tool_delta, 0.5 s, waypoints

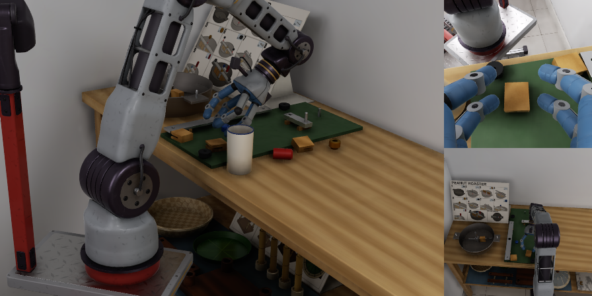R 4 582 1553, -67 67 -32, -43 0 90, 44, tips 18 -30 146, 18 30 147, -18 30 146, -18 -30 146. Camera 656, 1 38 92, 100 -2 0

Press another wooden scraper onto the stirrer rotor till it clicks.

R479498515500500500499t500500500m500500500r500500500
